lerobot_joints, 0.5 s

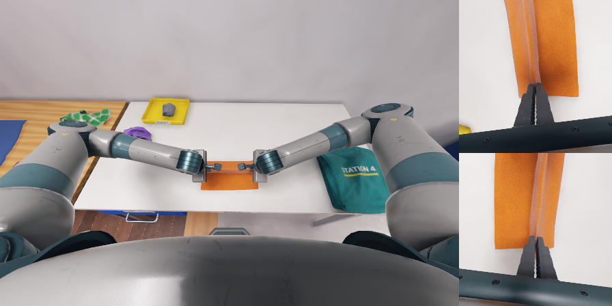R joints 73 32 -117 129 31 -75 23, 464 -110 886, 36 9 -93, 93 -4 36, 5. L joints 65 35 -107 129 31 -79 15, 464 106 886, 36 -10 -93, -93 -3 -36, 4. Torso joints 856. Base. Head 0 57. Camera 126 0 1567, 54 0 -84, 0 -100 0
{"right_j1.pos": 72.6, "right_j2.pos": 32.4, "right_j3.pos": -117.1, "right_j4.pos": 128.7, "right_j5.pos": 31.4, "right_j6.pos": -75.0, "right_j7.pos": 23.5, "right_grip.pos": 4, "left_j1.pos": 64.6, "left_j2.pos": 35.0, "left_j3.pos": -107.0, "left_j4.pos": 128.6, "left_j5.pos": 31.1, "left_j6.pos": -79.0, "left_j7.pos": 14.8, "left_grip.pos": 3, "t1.pos": 856.3, "forward.pos": 0.0, "left.pos": 0.0, "turn_left.pos": 0.0, "pan.pos": 0.0, "tilt.pos": 57.3}

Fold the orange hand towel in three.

{"right_j1.pos": 62.6, "right_j2.pos": 30.3, "right_j3.pos": -122.2, "right_j4.pos": 130.9, "right_j5.pos": 11.6, "right_j6.pos": -84.9, "right_j7.pos": 31.6, "right_grip.pos": 0, "left_j1.pos": 54.7, "left_j2.pos": 33.3, "left_j3.pos": -112.2, "left_j4.pos": 130.8, "left_j5.pos": 10.6, "left_j6.pos": -86.2, "left_j7.pos": 21.7, "left_grip.pos": 0, "t1.pos": 855.5, "forward.pos": 0.0, "left.pos": 0.0, "turn_left.pos": 0.0, "pan.pos": 0.0, "tilt.pos": 57.2}
